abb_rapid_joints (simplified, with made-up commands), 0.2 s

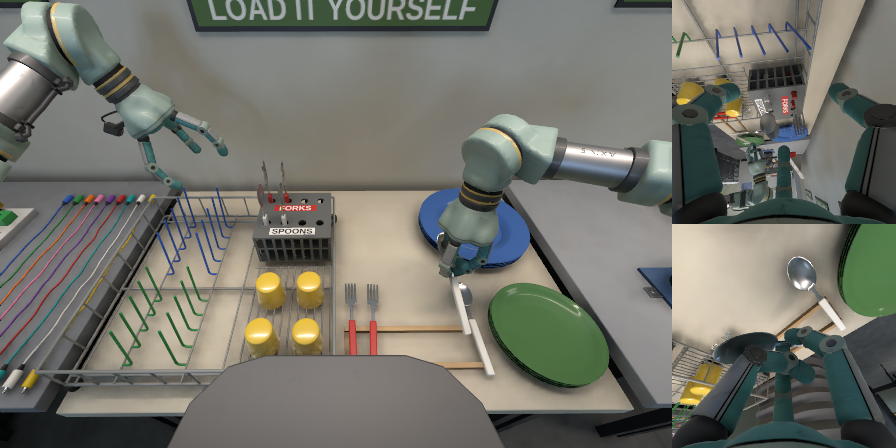R joints 94 47 -96 111 -112 106 13, 421 -219 879, -19 5 -98, -94 -29 16, 13, tips 0 25 108, 10 4 145, -8 3 144. L joints 87 44 -61 70 -123 122 13, 594 278 1010, 8 -42 -90, 90 42 -11, 109, tips 0 63 146, 54 -31 147, -54 -31 146. Torso joints 294. Base. Head 0 46. Camera 107 0 1330, 69 0 -72, 0 -100 0
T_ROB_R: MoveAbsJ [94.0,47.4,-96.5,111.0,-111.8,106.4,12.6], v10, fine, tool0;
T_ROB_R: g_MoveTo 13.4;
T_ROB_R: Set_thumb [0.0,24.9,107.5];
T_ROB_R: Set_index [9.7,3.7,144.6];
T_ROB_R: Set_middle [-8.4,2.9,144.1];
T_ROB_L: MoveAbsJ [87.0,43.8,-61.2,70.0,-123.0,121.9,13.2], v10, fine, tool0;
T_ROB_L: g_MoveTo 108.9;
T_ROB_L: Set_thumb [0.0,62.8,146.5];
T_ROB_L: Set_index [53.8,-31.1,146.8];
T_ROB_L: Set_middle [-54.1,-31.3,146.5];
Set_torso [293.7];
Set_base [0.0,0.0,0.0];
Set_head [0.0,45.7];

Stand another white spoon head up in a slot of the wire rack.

T_ROB_R: MoveAbsJ [99.1,45.9,-91.8,114.5,-113.8,101.4,5.5], v300, fine, tool0;
T_ROB_R: g_MoveTo 0.1;
T_ROB_R: Set_thumb [0.0,24.5,108.1];
T_ROB_R: Set_index [3.9,2.4,142.2];
T_ROB_R: Set_middle [-3.0,2.2,141.9];
T_ROB_L: g_MoveTo 109.5;
T_ROB_L: Set_thumb [0.0,62.7,146.4];
T_ROB_L: Set_index [53.4,-30.7,146.8];
T_ROB_L: Set_middle [-54.4,-31.7,146.5];
Set_base [0.0,0.1,0.0];
